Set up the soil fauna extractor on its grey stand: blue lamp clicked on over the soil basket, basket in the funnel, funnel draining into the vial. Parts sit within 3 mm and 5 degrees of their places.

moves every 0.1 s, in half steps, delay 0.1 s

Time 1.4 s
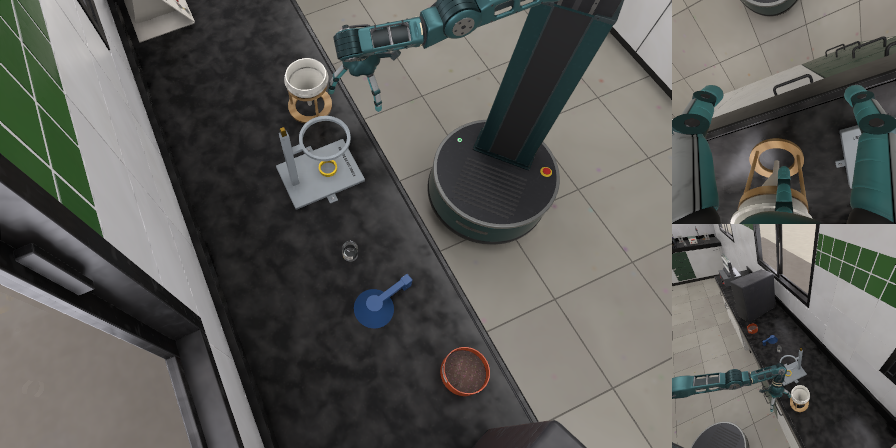C565 R500784484500600500457500410148t500416653i573542653m427542653e556719484

hold
R499500496500496500500
R500498490498490498500
R499498484496484499500
R498498482494484501500
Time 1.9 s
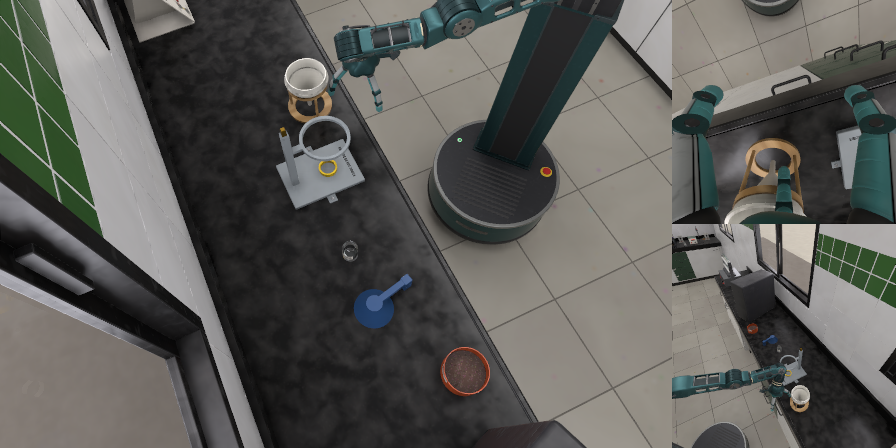C565 R500784483501600499461499408148t500416653i573542653m427542653e556720483

R496500480490482502500
R491498477485480505500
R487496476479478508500
R483494475474480513500
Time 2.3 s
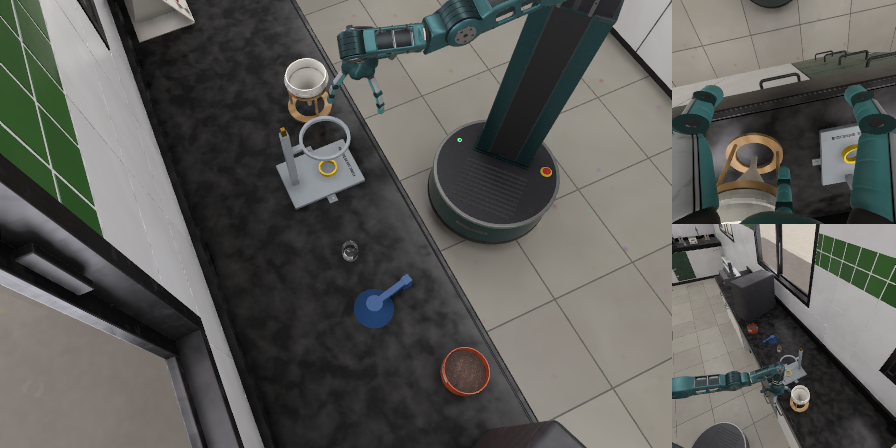C565 R498784478499600490474490404148t500416653i573542653m427542653e558725483

R480494473469482519500
R482492473464486526500
R487486474463494530500
R491482475462504532500
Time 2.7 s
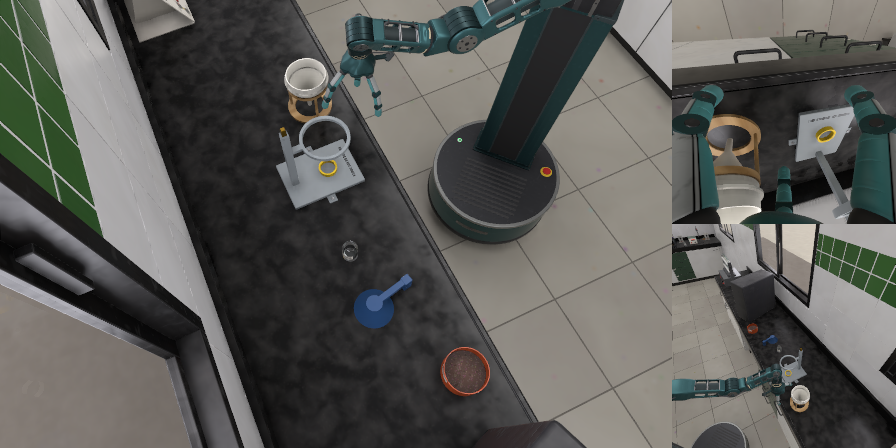C565 R495782473489595471487470406148t500416653i573542653m427542653e562736486

R499478474462512534500
R507474476460522533500
R514470477461528530500
R518466478460534526500
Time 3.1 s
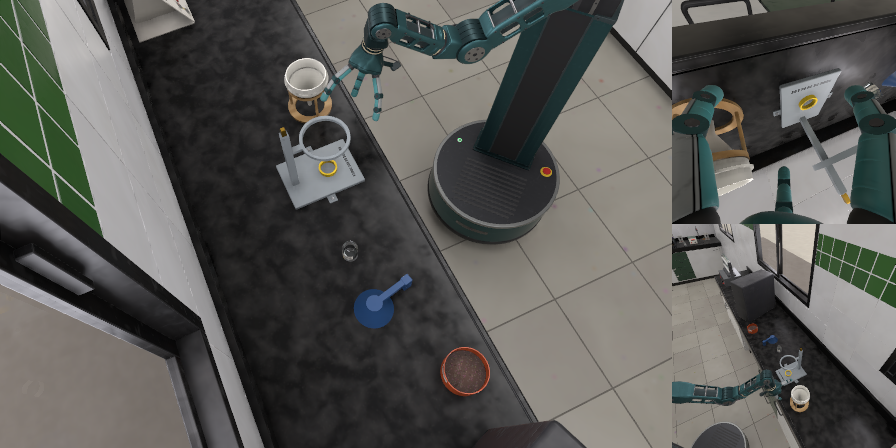C565 R494778467465579449491443418148t500416653i573542653m427542653e571751492

R522464479462536522500
R526464478461538518500
R529464480462540514500
R529462480461540510500
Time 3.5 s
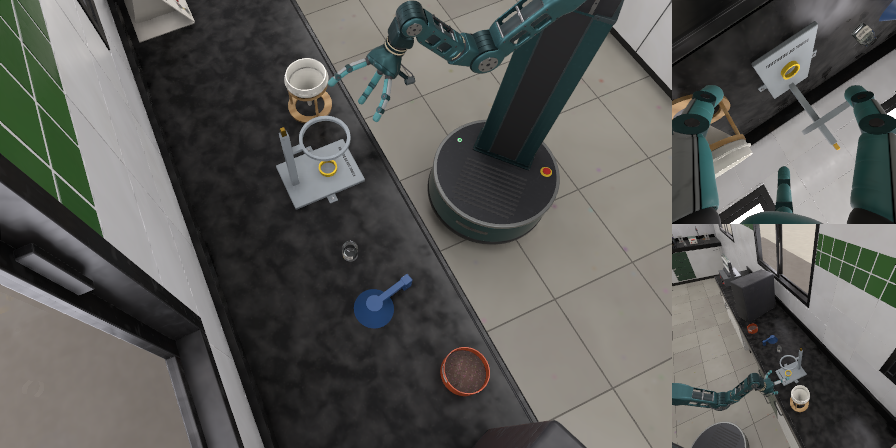C565 R498769462436553444482419444148t500416653i573542653m427542653e582763493

R529462482461538508500
R531462481460538506500
R531462481458536504500
R529462484458534504500
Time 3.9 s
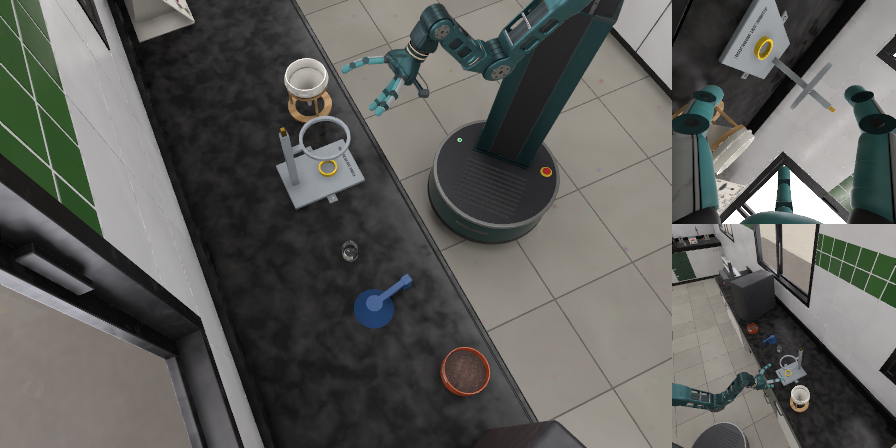C565 R504760458419534452475406475148t500416653i573542653m427542653e591769492

R526468487464528505500
R518476490474522503500
R511486494484512501500
hold
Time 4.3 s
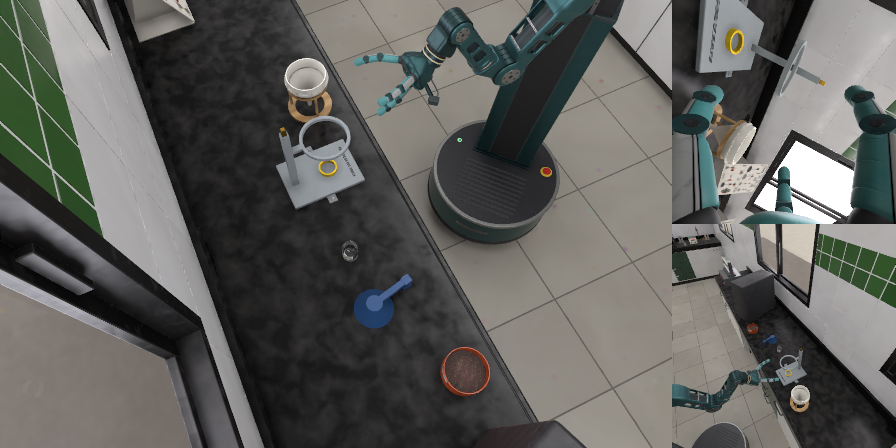C565 R508754456410522462475403502148t500416653i573542653m427542653e598773491

R500500500498500500500
hold
Rt500501500i499499500m501499500
Rt500504500i493496501m505497500
Rt500523506i479488505
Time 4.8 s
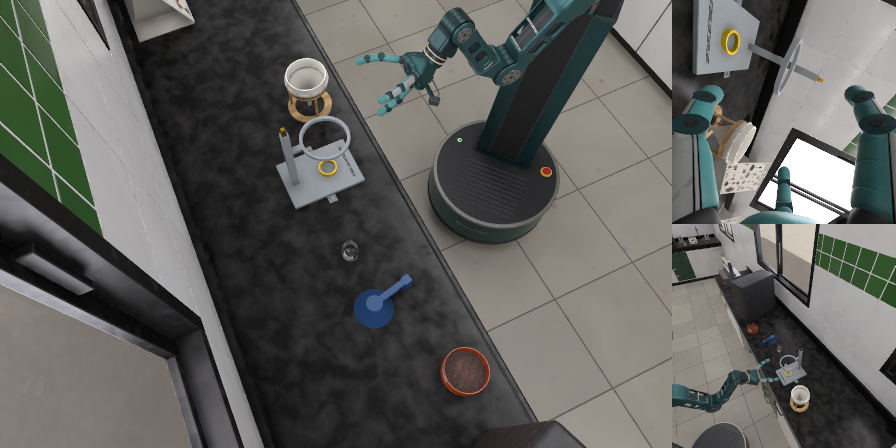C565 R509753456410521462476403504148t500416653i573542653m427542653e599773491

Rt500531507i479488505m506497501
Rt500531505i479488503m507496500
Rt500531501i479488501m507496500
Rt500531498i480489500m507496500
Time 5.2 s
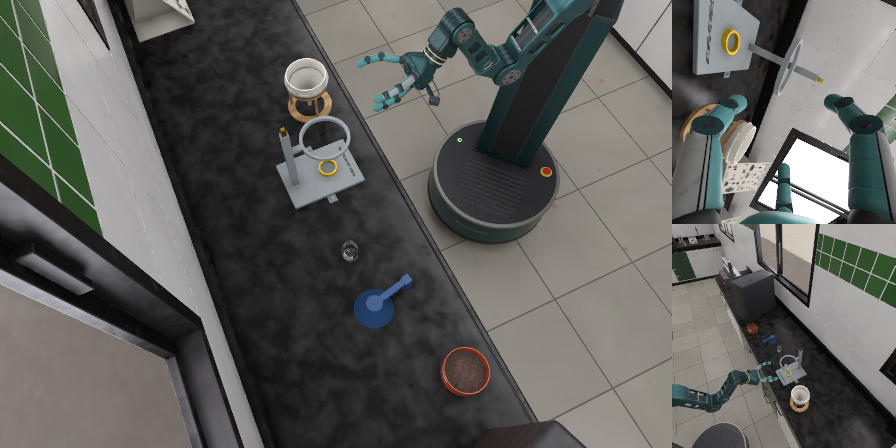C565 R509753456410521462476403503109t500446659i551530657m435538653e599773491

Rt500530495i483490499m507496499
Rt500527494i484491499
Rt500517495i485491498
Ri486492498
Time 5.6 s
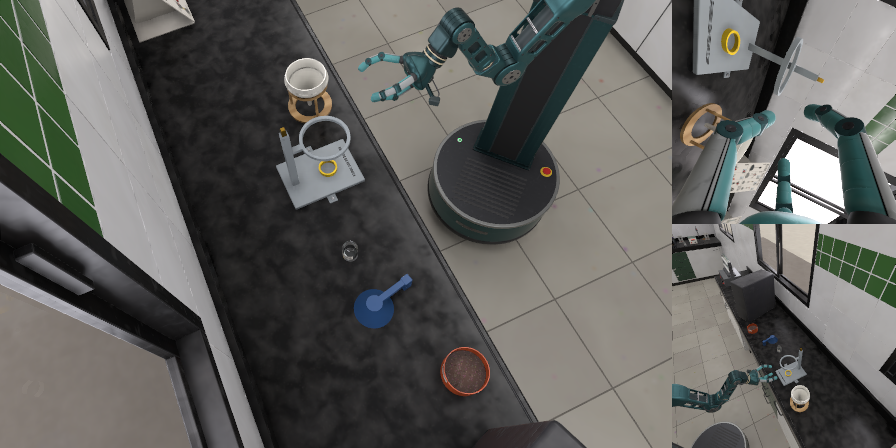C565 R509753456410521462476403503061t500483655i530517657m444532653e599773491

Ri486492497
Ri486492496
hold
B503500500
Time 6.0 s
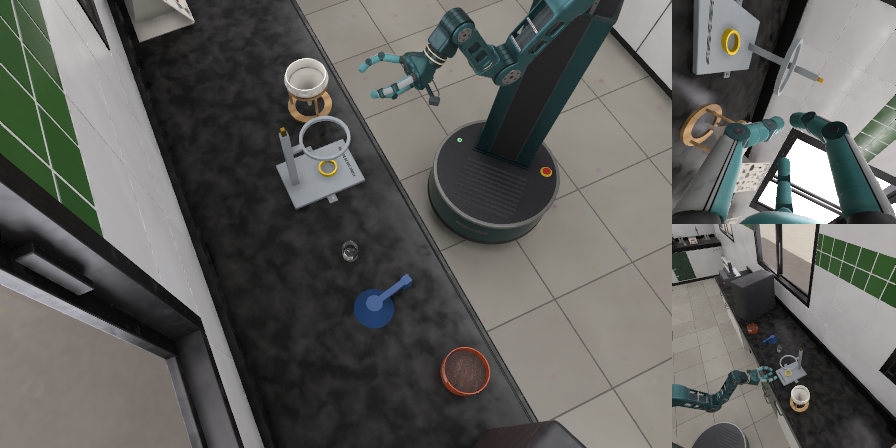C565 R509753456410521462476403503043t500491652i515509655m445532652e599773491

B511500502
B522500504
B533500506
B543500507
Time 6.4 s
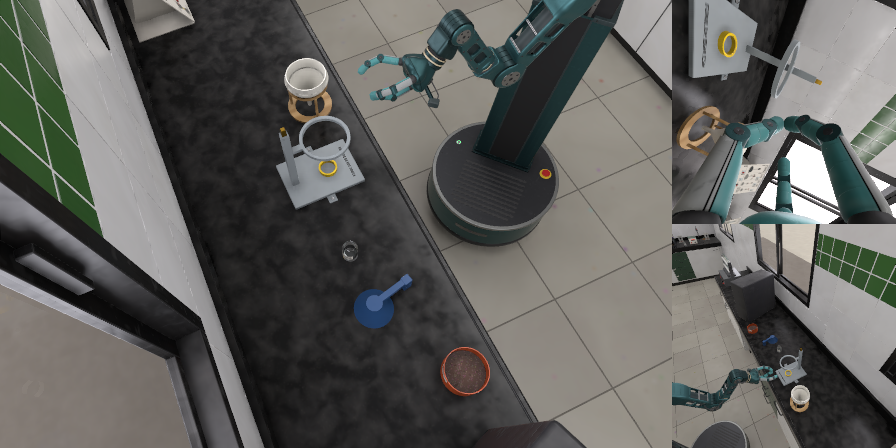C565 R508753452410521462476403504037t500491652i508504652m445532652e597773487

B552500508
B559501510
B564501511
B569501511
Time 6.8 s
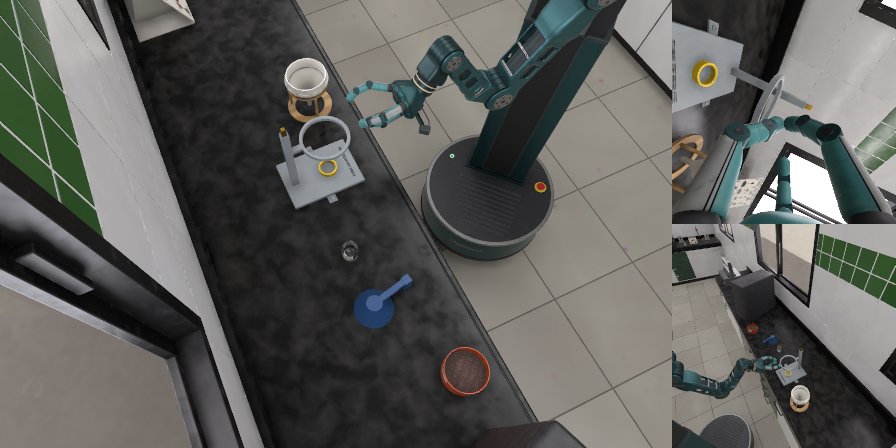C565 R500753430411521460475403503037t500491652i508504652m445532652e589773467

B570501510
B571501511
B568501510
B565501510
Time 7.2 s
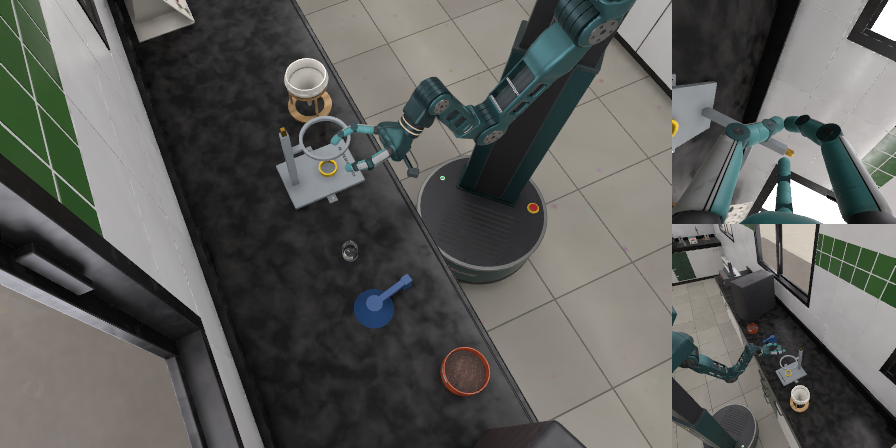C565 R491753398412521457475403502037t500491652i508504652m445532652e579773439

B558500509
B551500507
B542500507
B532500506
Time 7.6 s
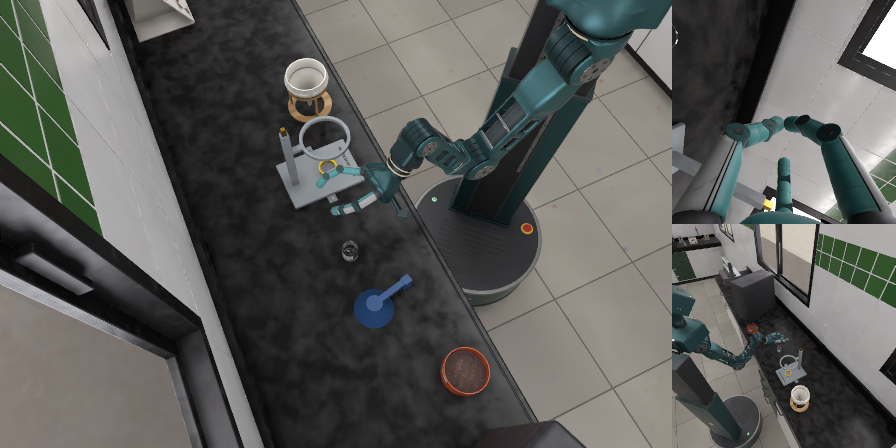C565 R484754372413522455475403501037t500491652i508504652m445532652e571773415

B522500504
hold
hold
hold
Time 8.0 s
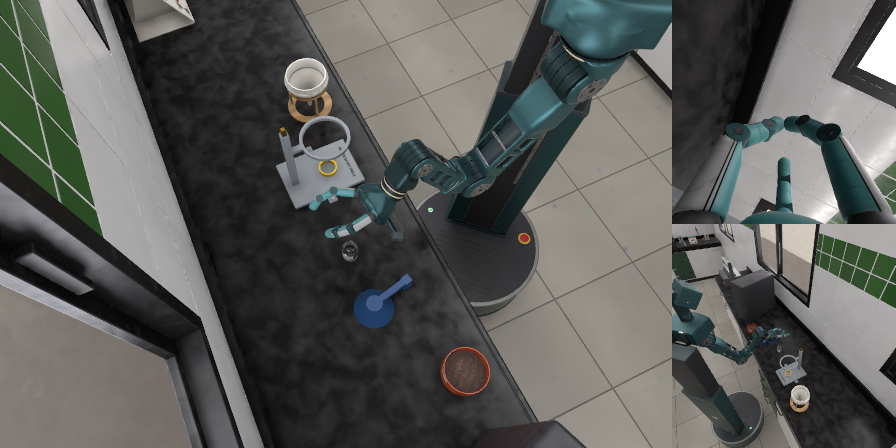C565 R481754360414522454475403501037t500491652i508504652m445532652e567773405

hold
hold
hold
R507510496497502495500
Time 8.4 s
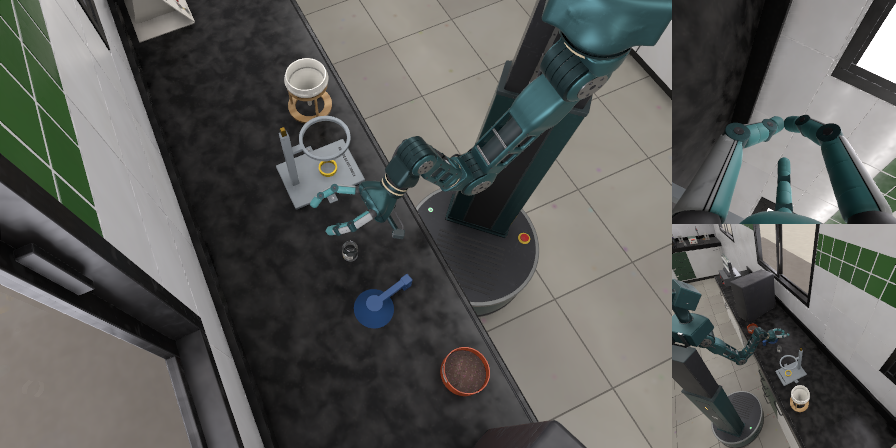C565 R482753362414521454475403501037t500491652i508504652m445532652e568773406

R518520500492504489500
R533536501488504480500
R543550501484506473500
R555566499480510463500
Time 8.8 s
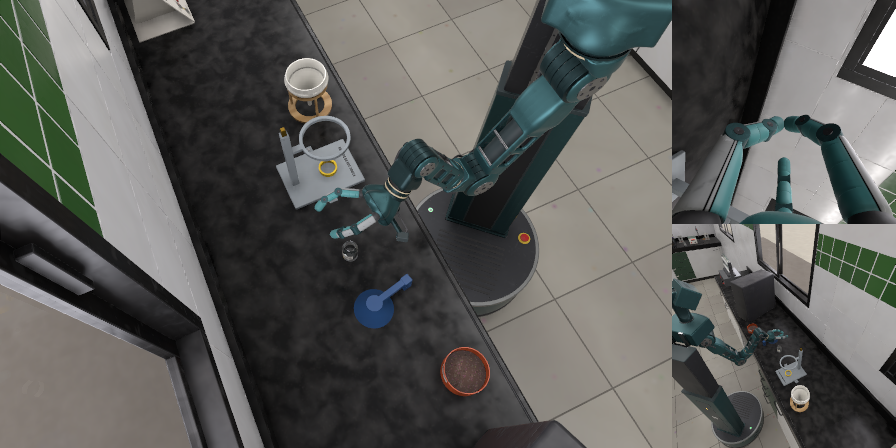C565 R484756361414524454470405505037t500491652i508504652m445532652e570774407

R558576496477512460500
R549576498481510467500
R535570501487506476500
R519554502
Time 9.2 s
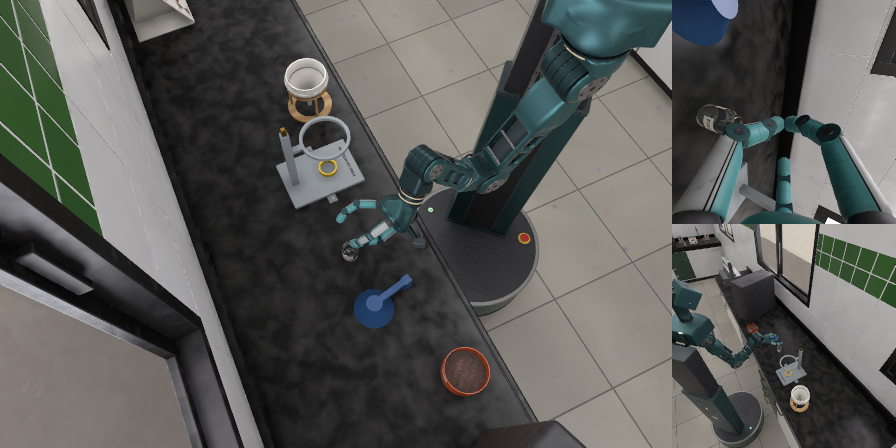C565 R496773361420540456447418522037t500491652i508504652m445532652e579778410

R506538501499500494500
R500520500
R500508500500500500500
R500500500
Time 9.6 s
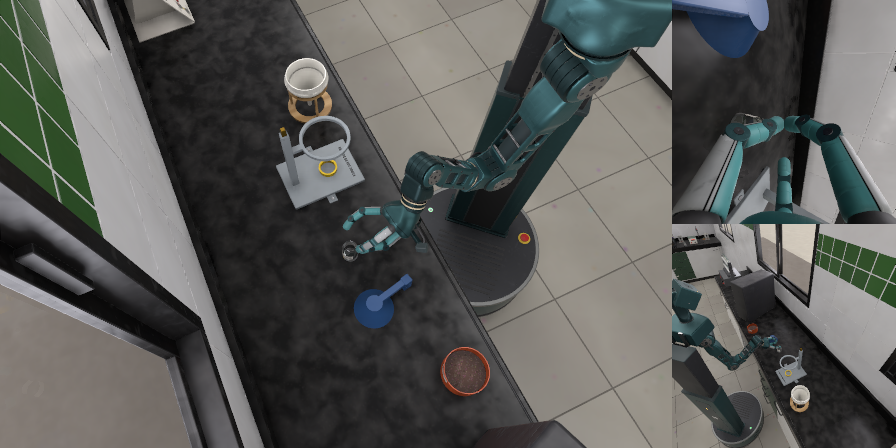C565 R499781361422544456442422525037t500491652i508504652m445532652e583780412

hold
hold
hold
R497514496
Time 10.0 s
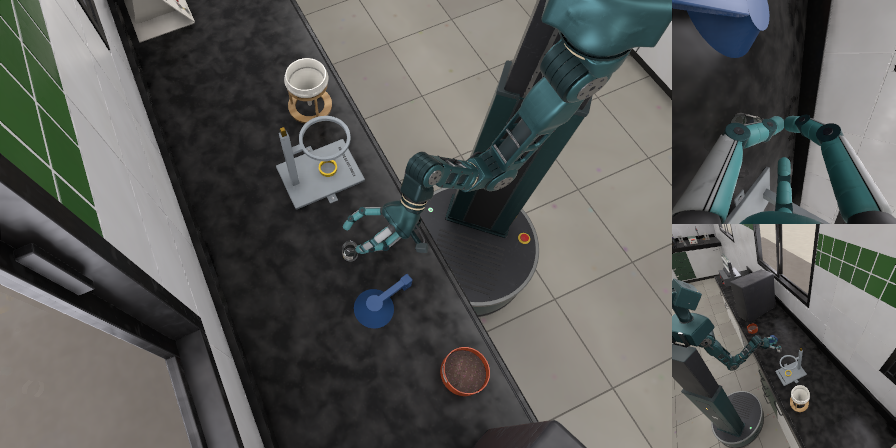C565 R499781361422544456442422525037t500491652i508504652m445532652e584780412

R493532495
R491548496
R491556496
R491552498
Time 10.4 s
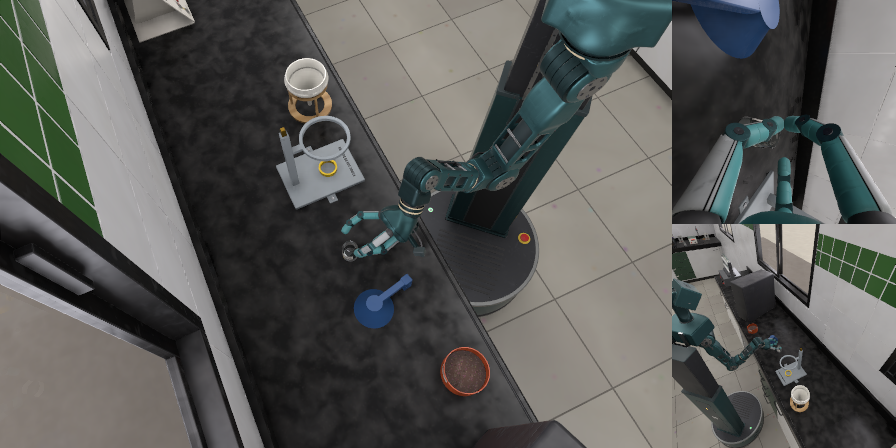C565 R497787361422544456442422525037t500491652i508504652m445532652e585780413

R492540500
R495524503
R497512505
hold
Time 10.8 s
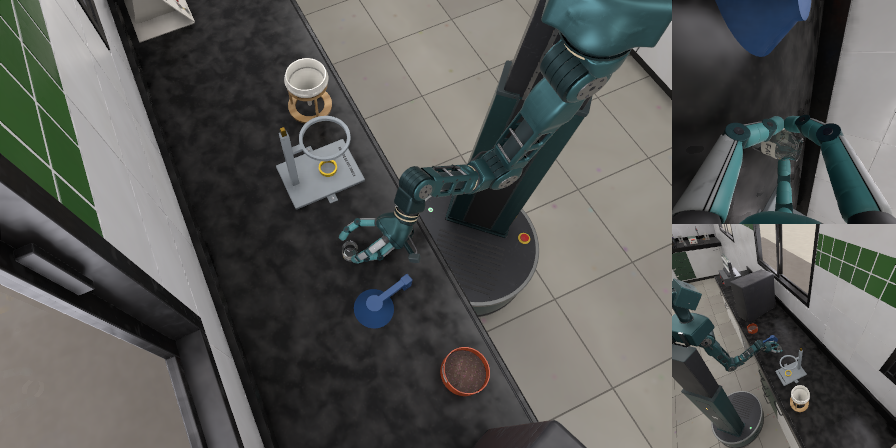C565 R496796360422544456442422525037t500491652i508504652m445532652e587781414

hold
R498500500
hold
Rm508495500
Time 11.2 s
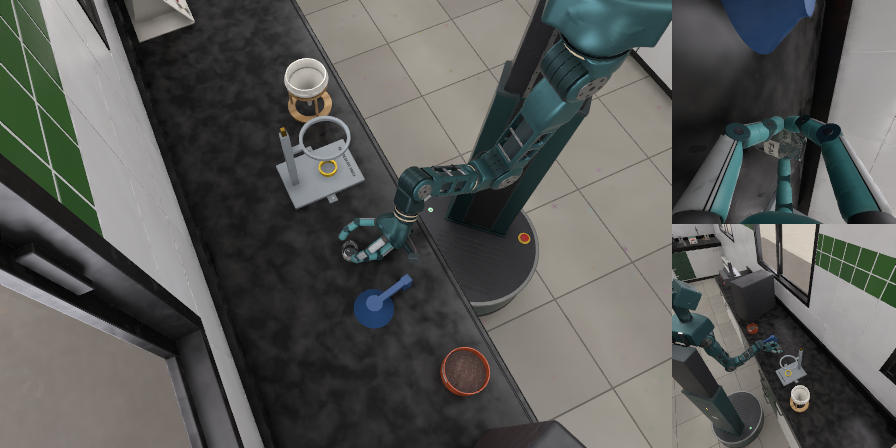C565 R495796361422544456442422525037t500491652i508504652m445532652e588781414

hold
Rm509495500
Rm508495500
Rm507496500
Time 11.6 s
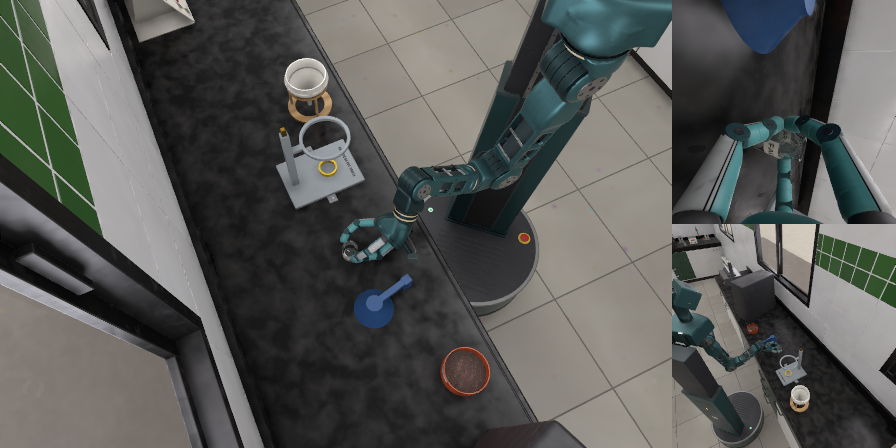C565 R495796361422544456442422525031t500491652i508504652m453527652e587781414

Rm507496500
Rm506496500
Rm507496500
Rt500501500
Ri498499500
Rt500502500i497498500
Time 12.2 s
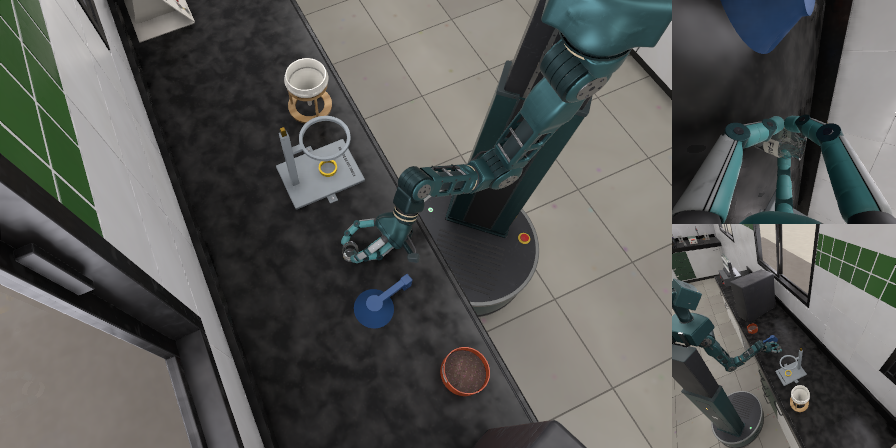C565 R495796361422544456442422525027t500491653i508505653m459524653e587781414

Rt500502499i496498499
Ri496497498
R500498500t500503498
R500486500
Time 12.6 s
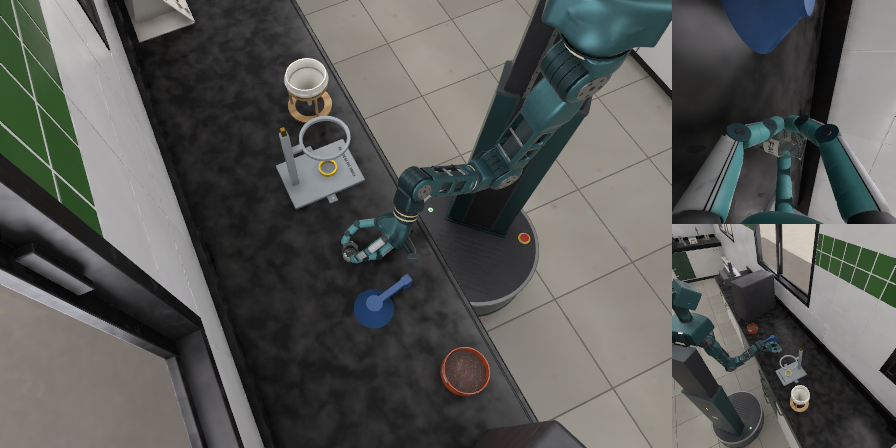C565 R495796361422544456442422525027t500491653i508504654m459524653e587781414

R501470504500502500500
R502450518500504500500
R502442540500508500500
R503452575500516500500
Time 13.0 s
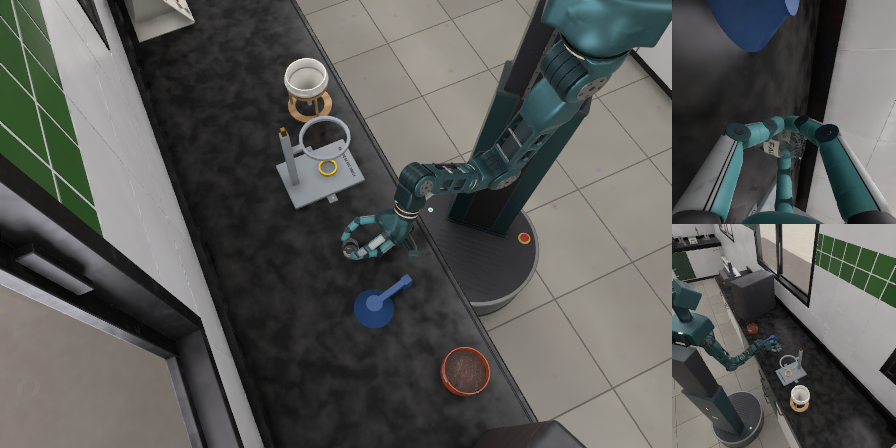C565 R495791362421544457443422526026t500492652i507504653m459524653e586780414

R506470607500524500500
R509484623500528500500
R510488627500530500500
R511490626502534500500
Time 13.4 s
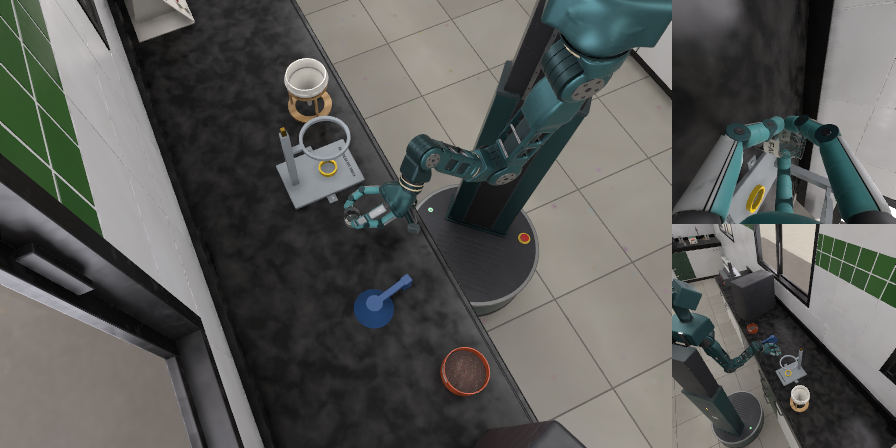C565 R496783382416544469447422534026t500492652i507504653m459524653e589781418

R511492624502536500500
R511504622500534502500
R505516615500532502500
R487530588500526500500
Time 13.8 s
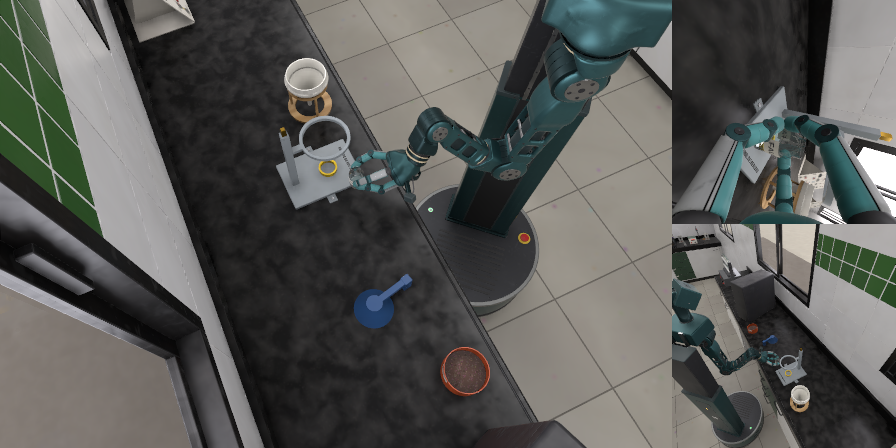C565 R498782409411544489456422545026t500492652i507504653m459524653e595782421

R466536556502518500500
R456526525
R461512508
R478502502500502500500
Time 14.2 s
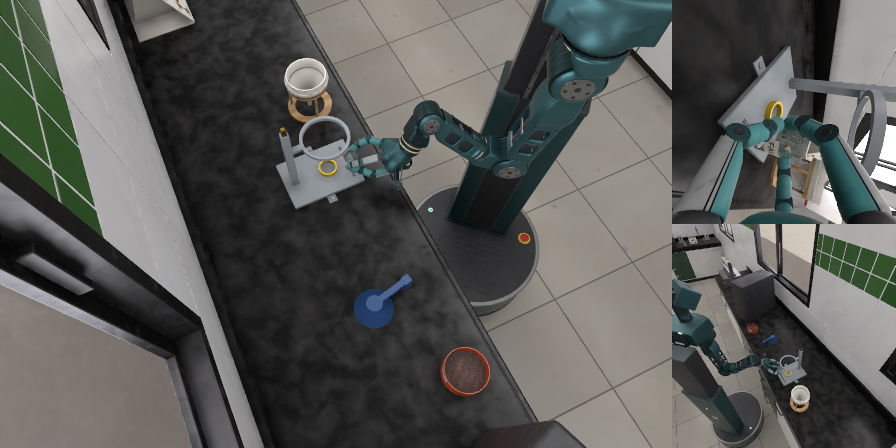C565 R493788422410544501462422550026t500492652i507504653m459524653e595782422

hold
hold
hold
R485502499501500504500
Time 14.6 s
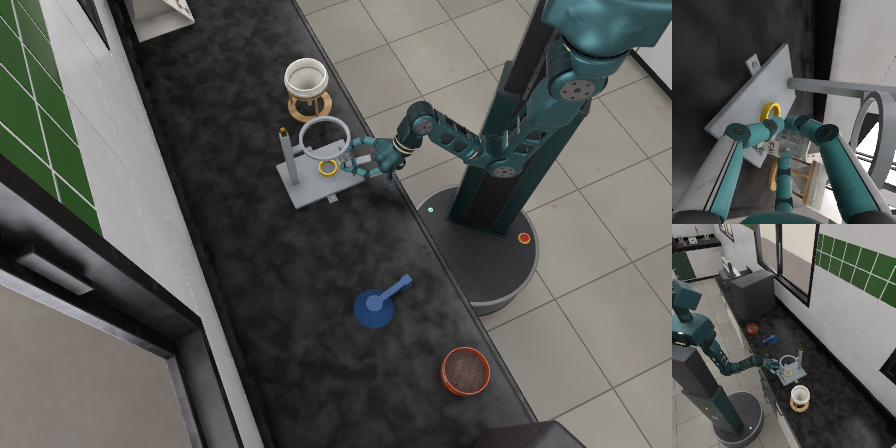C565 R490788423410544501463422550026t500492652i507504653m459524653e592782423

R469502500500500508500
R453502501
R447502503
R455502501
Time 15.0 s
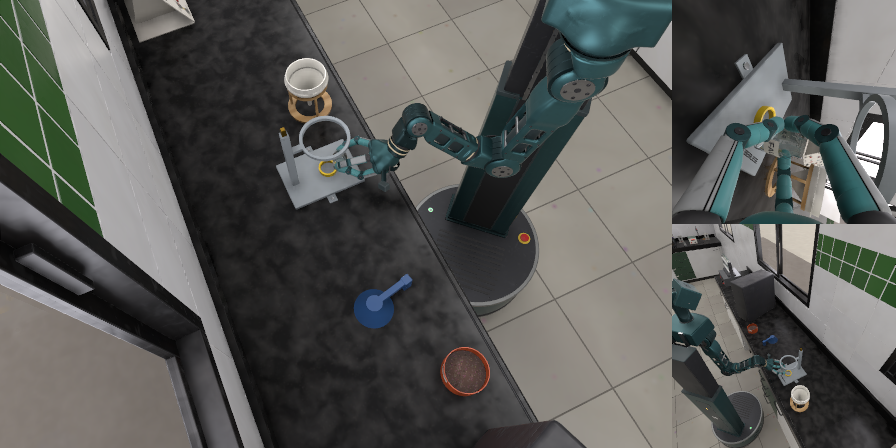C565 R485788423409540502466421550026t500492652i507504653m459524653e590781423

R469504500
R485508499
R496510499
R500514500
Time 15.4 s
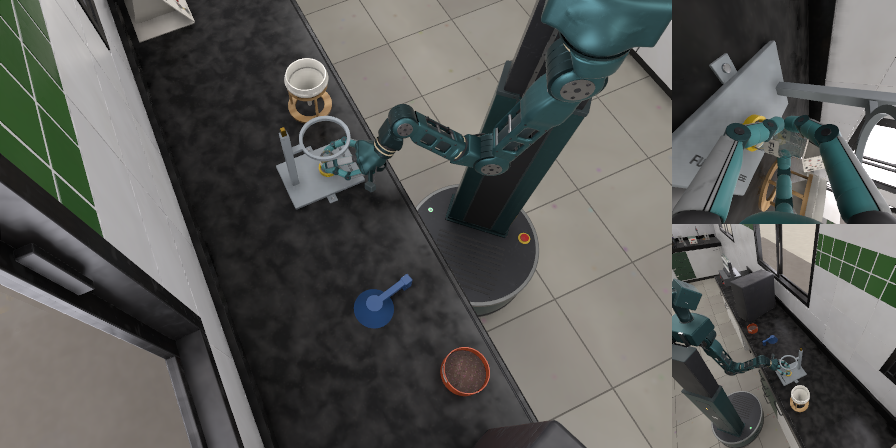C565 R477789423409540501466421550026t500492652i507504653m459524653e584780424

R500518500
R500516500
R502512500
R502506500
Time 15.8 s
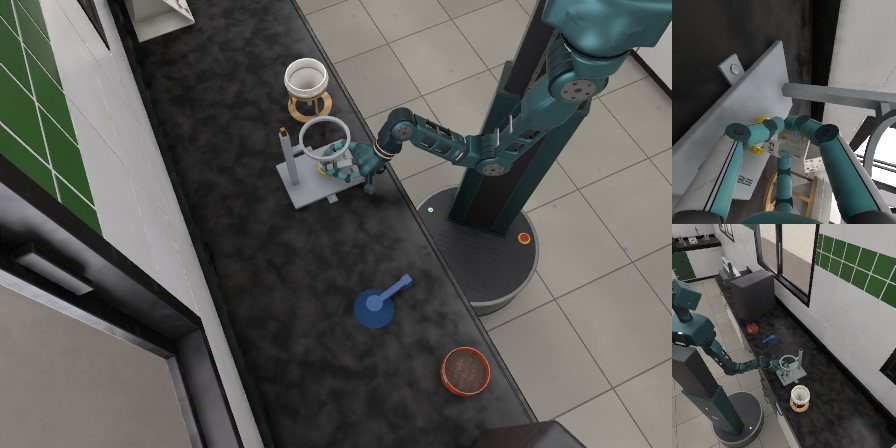C565 R477793423409540501466421550026t500492652i507504653m458524653e585780423

hold
hold
Rt500495499i504502500m491505500
hold
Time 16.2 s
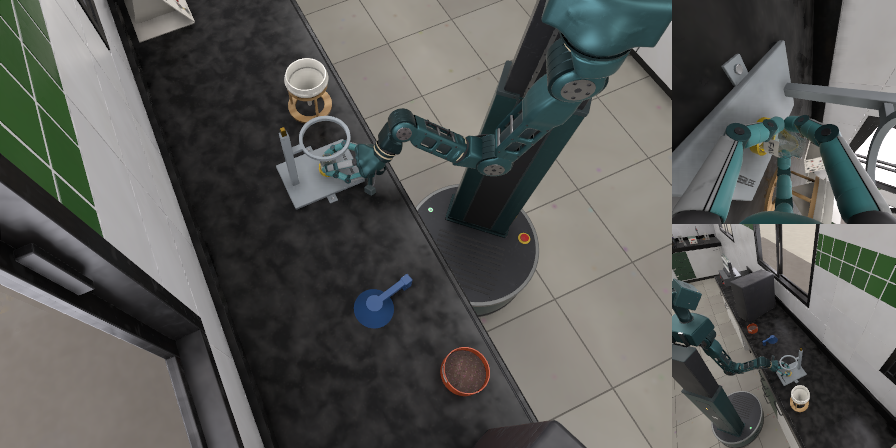C565 R477793423409540501466421550026t500492652i507504653m458524653e585780423

Rm491505500
R500500500t500494501i504502500m491505500
Rt500496501i503502500m495503500
Rt500498501
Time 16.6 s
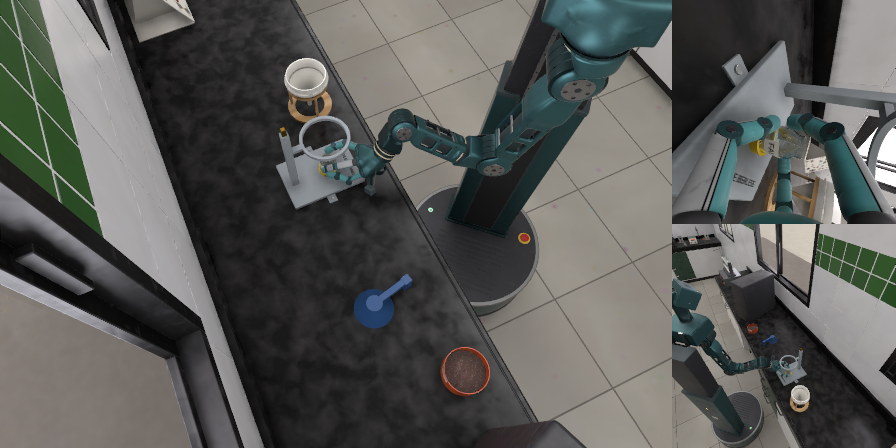C565 R477794423409540501466421550043t500485652i512507653m447530653e585780423

Rm500500499
hold
Ri500500499
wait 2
R510498500
R524494499
R543488499
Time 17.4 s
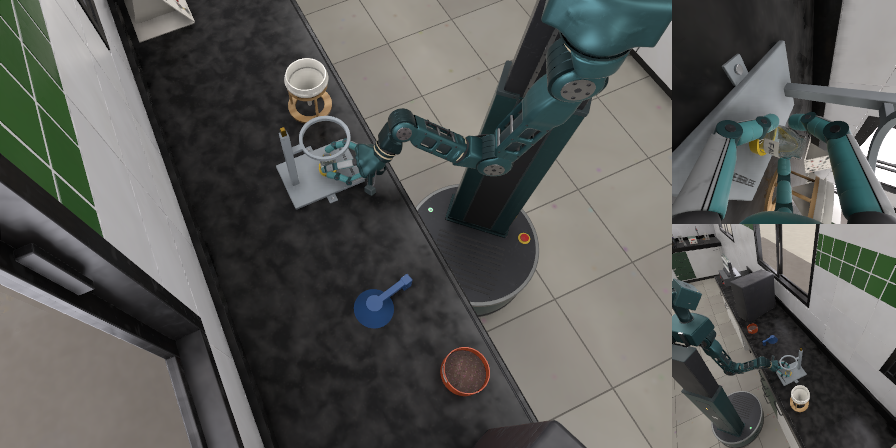C565 R478793423409540501466421550045t500484653i513508652m446531652e586781423

R557482499
R573480497
R579480498
R575480499
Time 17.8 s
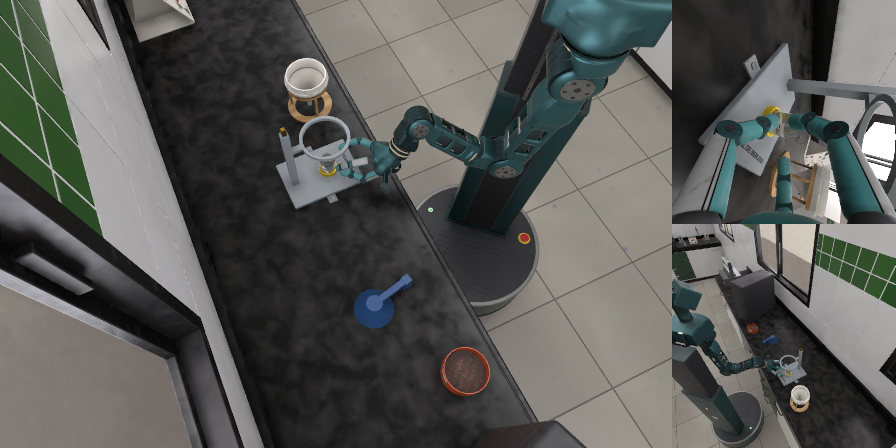C565 R489790423409541501466421550045t500484653i513508652m446531652e595782422

R563482499
R547486499
R531492500
R516496501
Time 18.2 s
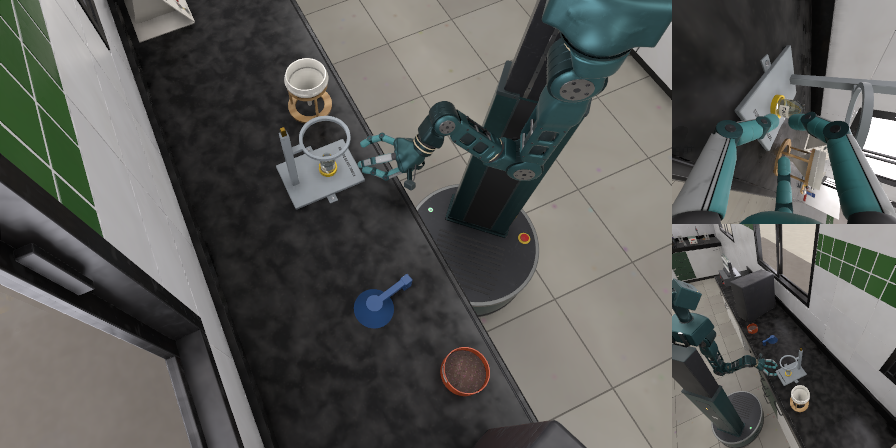C565 R503786422409540501466421550045t500484653i513508652m446531652e606783421

hold
hold
hold
R498494509509494502500t500483500i515509500m525485500
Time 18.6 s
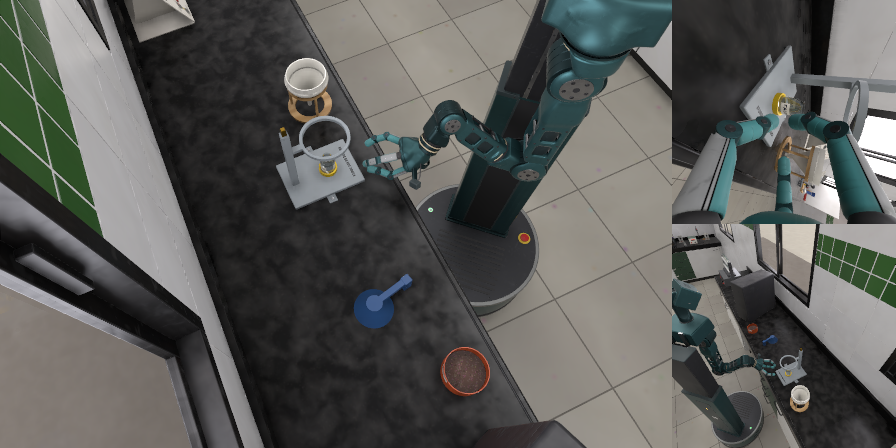C565 R505786423409540501466421550045t500484653i513508652m446531652e608783420

R495488517517486505500t500477500i520512500m520488500
R494478530526478507500t500475500i523513501m511493500
R492472538534472507500t500480499i520511500m495503499
R491470545538468508500t500482500i518510500m488507500
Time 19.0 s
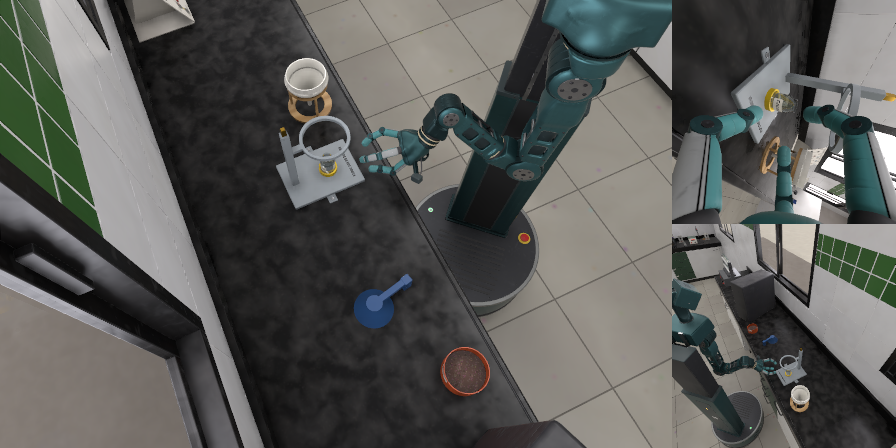C565 R504783427407537496464414535063t500460653i533519653m464521653e605783421

R489470545541466510500t500482500i517510500m485509500
R486468544541466510500t500482500i516510500m484509500
R484468544541468510500t500482500i516509500m484509500
R484468544543468510500t500484500i516509500m484509500
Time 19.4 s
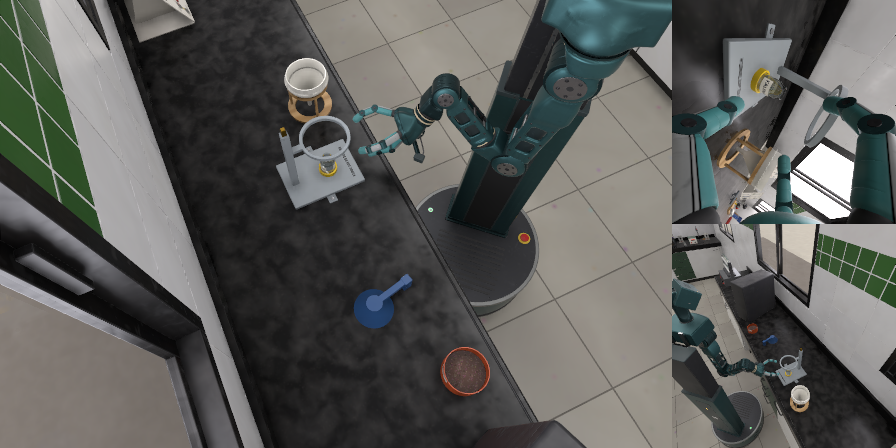C565 R502776436407533483466406499107t500437653i554531653m447531653e597782424

R484468544545468509500t500482500i516509500m484509500
R481466545547466509500t500490500i511506499
R478466543546466507500t500492499
R478462543548466506500
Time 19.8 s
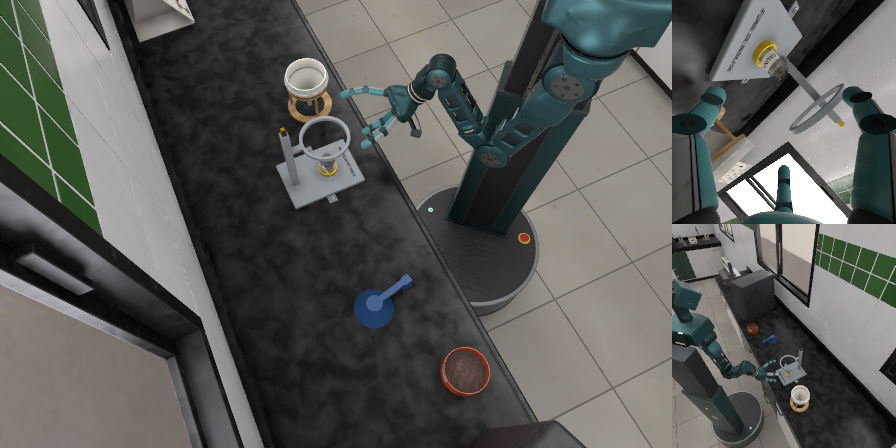C565 R499770444410534473475409467146t500419653i571541653m430541653e588781430

R476462542548466505500t500499500
R474462542547466501500
R472462541549466498500
R468462543548466494500
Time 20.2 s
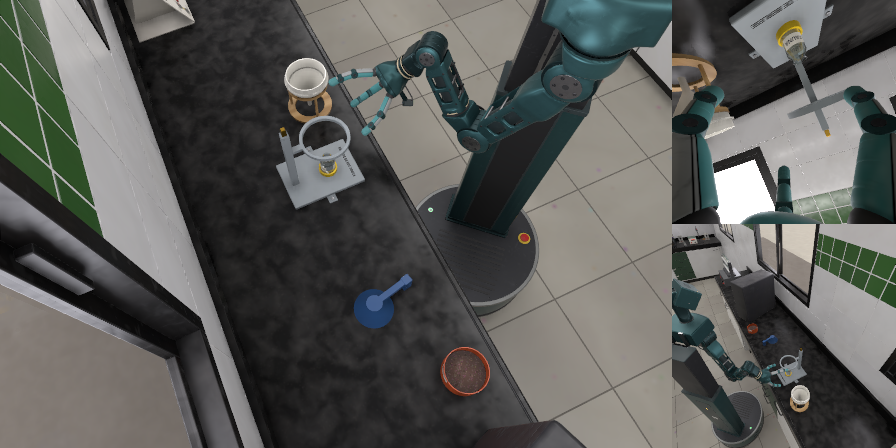C565 R493762453418544463493428431148t500417653i572541652m428541653e576776439

R464464544547466490500
R462468544546468485500
R458474543543466481500
R454480544540466474500
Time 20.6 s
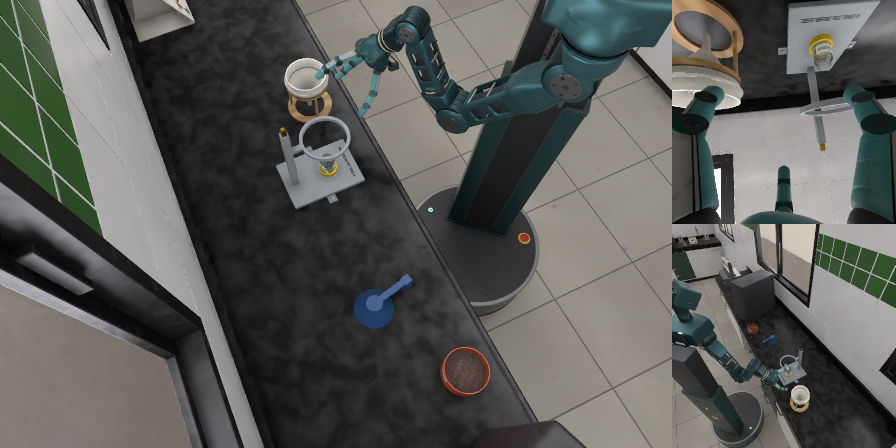C565 R487756461430560462506452413148t500417653i572541652m428541653e561766448

R450486545536468468500
R448492543534470467500
R447498541532472465500
R451504539530474465500
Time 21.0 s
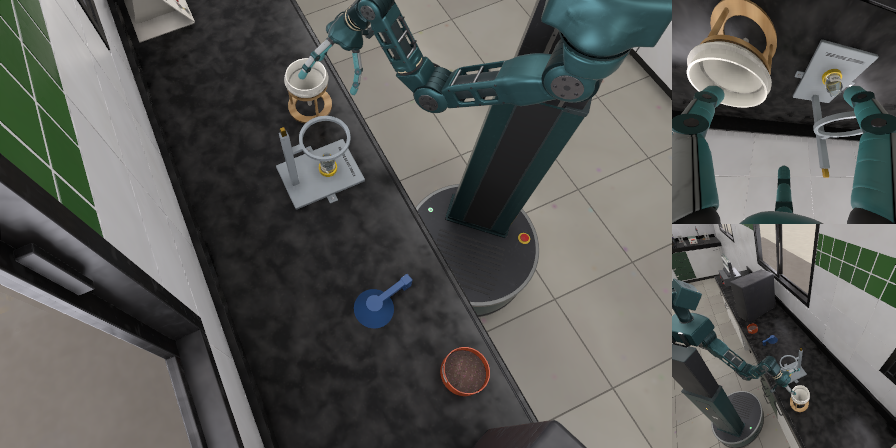C565 R477753471454582466521473406148t500417653i572541652m428541653e546751453

R454508536530476465500
R456512535532474467500
R456514534535472470500
R459526531536472474500
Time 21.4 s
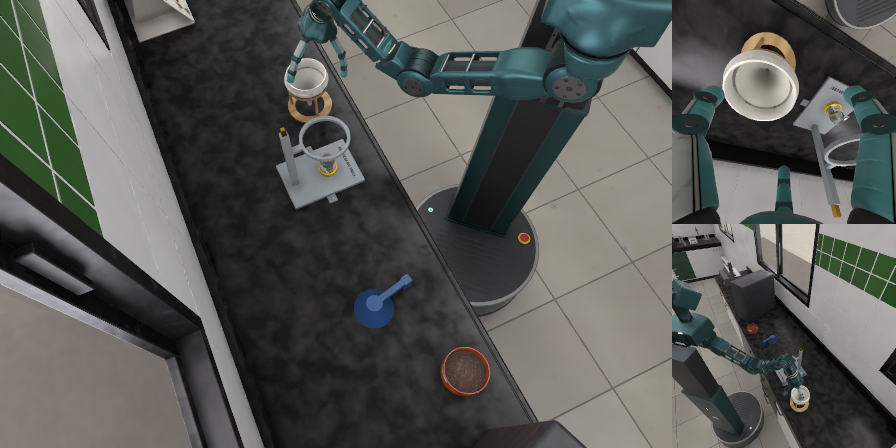C565 R467755480486597481536488408148t500417653i572541652m428541653e534735453

R466540525534474479500
R478544515524484487500
R491540506511494496500
R498526500
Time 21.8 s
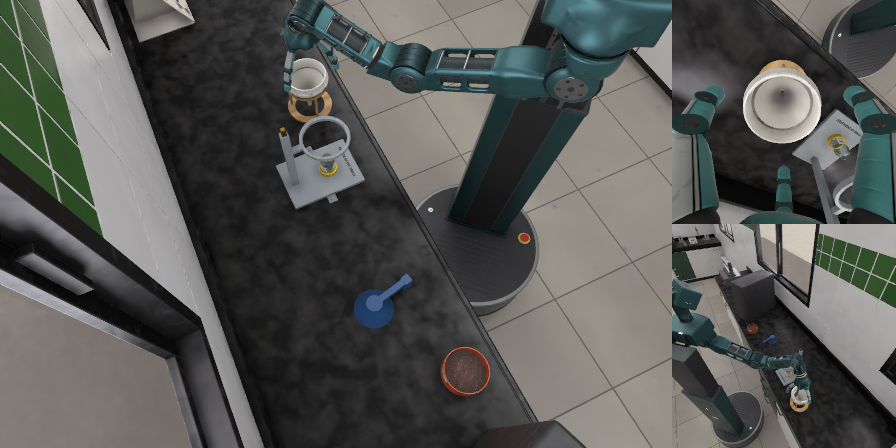C565 R462763485501600499549499413148t500417653i572541652m428541653e529726449

hold
R500500500500500502500
hold
R500504500t500503500i497498500m502499500
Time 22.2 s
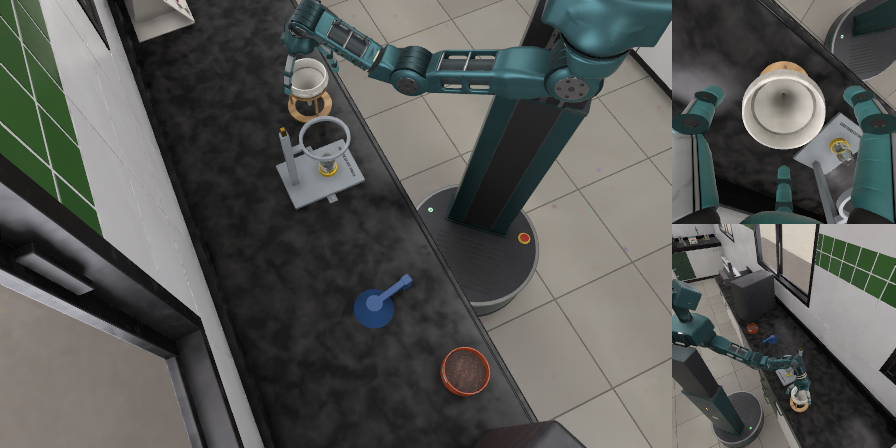C565 R462765485500600500549500413148t500417653i572541652m428541653e529728448

R502512500t500508500i492496500m506496500
R504522499t500511500i490494500m509495500
R502528500t500510500i490494500m509495500
R500528500t500507500i490494500m509495500
